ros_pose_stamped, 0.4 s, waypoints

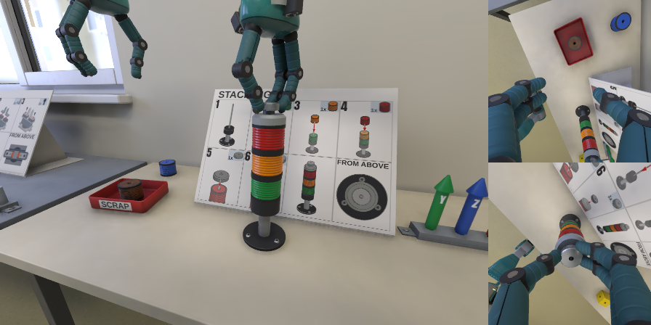R 499 87 242, 1 1 -100, 84 -55 0, 19, tips 0 -18 145, 12 16 146, -12 20 146. L 502 372 298, 0 0 -100, 95 -31 0, 63, tips 0 41 145, 12 -40 146, -12 -39 146. Base. Head 17 19. Camera 189 28 254, 90 28 -32, 29 -96 0
right_pose: {position: {x: 0.4991, y: 0.0868, z: 0.2424}, orientation: {x: -0.880, y: -0.475, z: -0.004, w: 0.001}}
right_gripper: {position: 0.0185}
right_thumb: {thumb_x: 0.0000, thumb_y: -0.0180, thumb_z: 0.1445}
right_index: {index_x: 0.0115, index_y: 0.0155, index_z: 0.1456}
right_middle: {middle_x: -0.0115, middle_y: 0.0197, middle_z: 0.1460}
left_pose: {position: {x: 0.5024, y: 0.3722, z: 0.2978}, orientation: {x: -0.810, y: -0.587, z: -0.003, w: 0.000}}
left_gripper: {position: 0.0633}
left_thumb: {thumb_x: 0.0000, thumb_y: 0.0408, thumb_z: 0.1454}
left_index: {index_x: 0.0115, index_y: -0.0397, index_z: 0.1464}
left_middle: {middle_x: -0.0115, middle_y: -0.0395, middle_z: 0.1465}
base: {forward: 0.0000, left: 0.0000, turn_left: 0.000}
head: {pan: 0.297, tilt: 0.330}

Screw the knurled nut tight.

right_pose: {position: {x: 0.4991, y: 0.0847, z: 0.2435}, orientation: {x: -0.933, y: -0.360, z: 0.000, w: 0.002}}
right_gripper: {position: 0.0028}
right_thumb: {thumb_x: 0.0000, thumb_y: 0.0132, thumb_z: 0.1275}
right_index: {index_x: 0.0115, index_y: -0.0062, index_z: 0.1355}
right_middle: {middle_x: -0.0115, middle_y: -0.0070, middle_z: 0.1339}
left_pose: {position: {x: 0.5021, y: 0.3717, z: 0.2980}, orientation: {x: -0.810, y: -0.587, z: -0.003, w: 0.000}}
left_thumb: {thumb_x: 0.0000, thumb_y: 0.0404, thumb_z: 0.1454}
left_index: {index_x: 0.0115, index_y: -0.0394, index_z: 0.1464}
left_middle: {middle_x: -0.0115, middle_y: -0.0397, middle_z: 0.1465}
